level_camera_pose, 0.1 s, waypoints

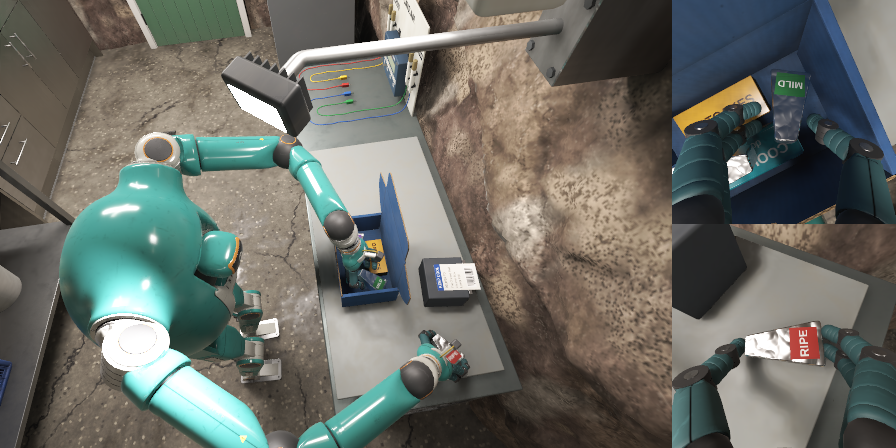R 254 966 188, 50 77 40, 62 0 -78, 82, tips 0 -50 146, 12 49 147, -12 50 147. L 55 941 390, 31 94 -15, -40 -1 -91, 50, tips 0 34 146, 12 -33 147, -12 -33 147. Base. Camera 1005, -3 86 51, 100 3 0
R564741297550577540562500422082t500500500i500500500m500500500 L514735347531594485460499409050t500500500i500500500m500500500 B500500500

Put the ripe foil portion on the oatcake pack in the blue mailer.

R563741297550577540562500422067t500503501i500496500m500492500 L514735347531594485460499409051i500499500 B499500500
